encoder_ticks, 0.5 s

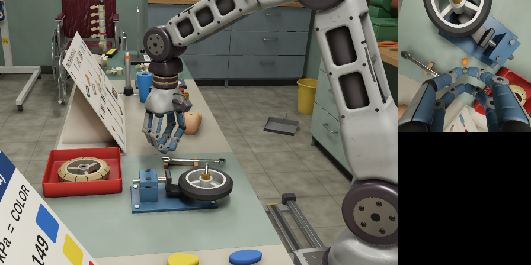R joints 42 18 104 0 58 -75, 697 -343 97, 1 0 -100, 84 54 1, 7, tips 18 -10 147, 18 13 146, -18 6 145, -18 -5 146. Torso joints 219. Camera 805 630 551, -18 -90 -39, -98 18 4
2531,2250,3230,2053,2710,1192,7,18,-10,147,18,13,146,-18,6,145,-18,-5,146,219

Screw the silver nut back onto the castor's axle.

2501,2099,3377,2053,2716,1222,0,19,4,140,18,-7,137,-18,-12,136,-18,12,136,219
